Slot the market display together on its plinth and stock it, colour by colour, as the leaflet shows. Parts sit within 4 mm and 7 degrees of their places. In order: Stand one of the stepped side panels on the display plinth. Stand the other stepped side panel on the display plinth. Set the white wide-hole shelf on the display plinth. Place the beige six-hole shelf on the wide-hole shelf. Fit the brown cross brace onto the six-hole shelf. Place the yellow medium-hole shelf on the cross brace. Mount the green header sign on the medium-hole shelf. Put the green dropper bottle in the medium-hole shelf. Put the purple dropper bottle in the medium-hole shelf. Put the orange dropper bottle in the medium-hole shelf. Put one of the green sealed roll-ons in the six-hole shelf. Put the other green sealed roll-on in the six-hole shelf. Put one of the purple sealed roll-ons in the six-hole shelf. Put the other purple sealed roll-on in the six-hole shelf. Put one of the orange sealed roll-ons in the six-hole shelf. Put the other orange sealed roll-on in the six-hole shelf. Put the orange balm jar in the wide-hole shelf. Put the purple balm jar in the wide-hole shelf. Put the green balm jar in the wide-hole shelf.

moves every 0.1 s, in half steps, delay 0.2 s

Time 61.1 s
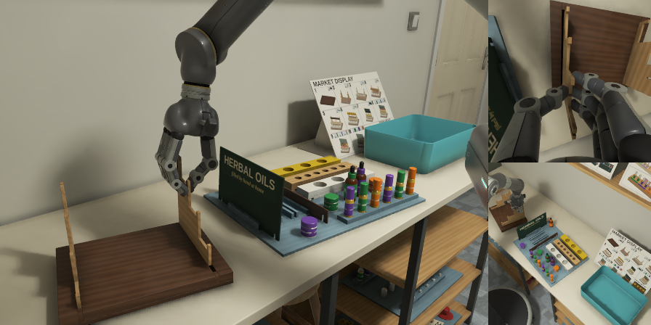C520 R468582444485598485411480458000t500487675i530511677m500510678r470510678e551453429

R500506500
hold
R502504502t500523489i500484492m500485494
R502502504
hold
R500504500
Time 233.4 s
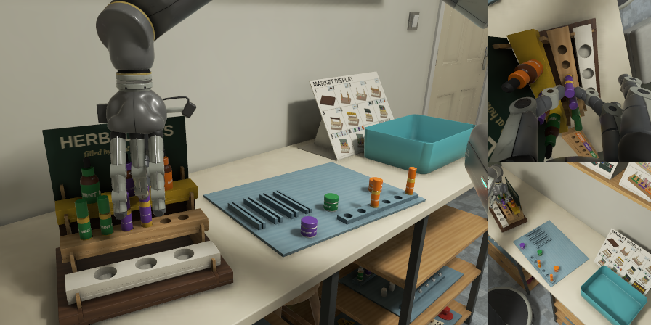C520 R453573416500600496518496402013t500480675i530596676m500517677r470595676e541459422

R500506500
R500504500
R500502500
hold
hold
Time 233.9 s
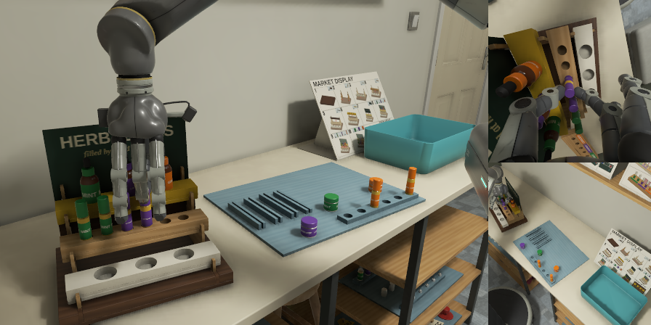C520 R453574416500600496518496402013t500480675i530596676m500517677r470595676e541459423

Rt500507497m500490497
R500498500t500502499m500498499
R500496500t500499500m500501500
R500494500t500497500m500502500
R500486500t500496500m500503500
R502474500t500495500i500504498m500504500r500504498
R510460495500504500500t500495500i500516491m500505500r500516491
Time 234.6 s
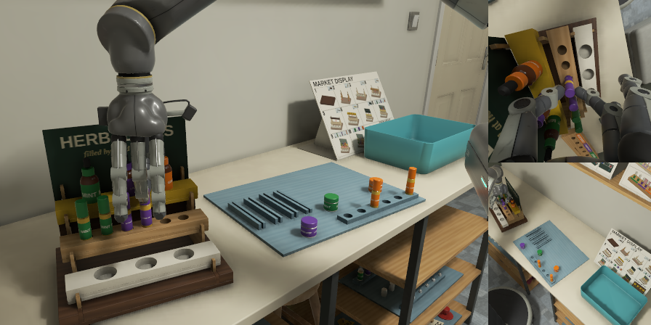C520 R453573416500600496518496402018t500478676i530596676m500519678r470595676e541459423

R521454490502510500500i500517490r500522487
R546458497502516502500i500516490r500522486
R572468510502520502500i500513490r500515489e564442501
R587480527502524502500i500512491r500509493e573444504
R592492534502524502500i500509493
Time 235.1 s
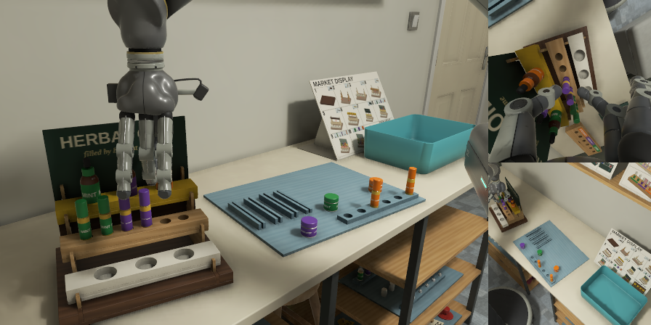C520 R461563416498600498509498400028t500473676i530614666m500524678r470618663e548450421

R593500540502522502500r500505496
R593504542502520502500i500502498
R592506546500520500500r500502498
R590508549500520500500i500502498
R588510549502520502500i500504497
